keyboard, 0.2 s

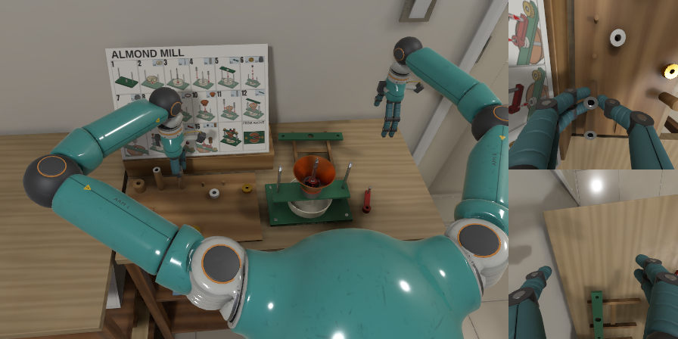R 419 793 878, 0 100 0, 3 0 -100, 122, tips 0 -71 145, 12 69 147, -12 69 147. L -190 800 661, 0 100 0, 9 0 -100, 8, tips 0 13 145, 12 -12 147, -12 -13 146. Base. Camera 890, 2 77 64, 100 -2 0

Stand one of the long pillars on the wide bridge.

R> x1 L> r7 x8 thumb 0 2 1 index 0 -1 0
